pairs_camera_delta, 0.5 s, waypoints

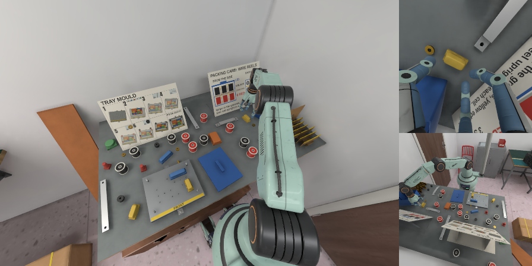R 324 -160 929, 0 62 78, -48 -69 55, 53, tips 0 -69 147, 14 9 146, -15 9 146. Base. Head -25 52. Camera 1521, 0 -62 -79

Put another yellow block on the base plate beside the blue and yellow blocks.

position x=+0 y=+15 z=+12 rotation rx=+0.5 ry=-0.3 rz=-0.4 grip=+1 thumb thumb_x=+0 thumb_y=-1 thumb_z=+0 index index_x=+0 index_y=+0 index_z=+0 middle middle_x=+0 middle_y=+0 middle_z=+0 | head pan=+0.0 tilt=-0.1
